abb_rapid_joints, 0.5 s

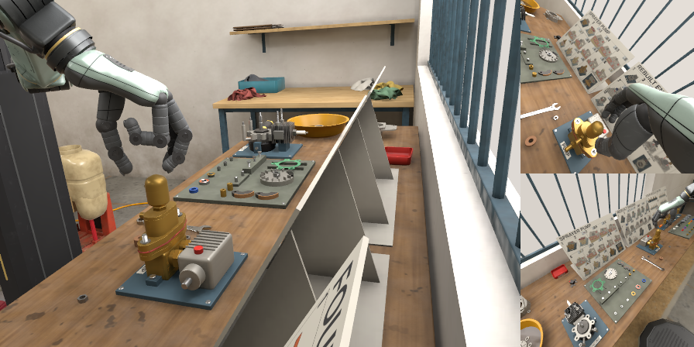R joints 48 36 77 36 -100 -65, 583 -370 195, 0 0 -100, 89 46 0, 42, tips 19 25 148, 30 86 150, 9 87 150, -13 48 79. Torso joints 740. Base. Camera 936 -872 363, -32 89 -32, 95 31 -7
MoveAbsJ [47.7,36.0,76.9,35.8,-99.6,-64.5], vmax, fine, tool0;
g_MoveTo 42.5;
Set_thumb [19.0,25.2,148.3];
Set_index [30.4,86.4,150.3];
Set_middle [8.5,87.1,149.6];
Set_ring [-13.2,48.3,79.4];
Set_torso [739.5];
Set_base [0.0,0.0,0.0];

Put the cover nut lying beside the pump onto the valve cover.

MoveAbsJ [49.5,33.8,82.5,31.4,-95.0,-51.0], vmax, fine, tool0;
g_MoveTo 42.9;
Set_thumb [19.0,25.0,148.3];
Set_index [30.4,86.3,150.3];
Set_middle [8.6,87.2,149.7];
Set_ring [-13.3,48.2,79.5];
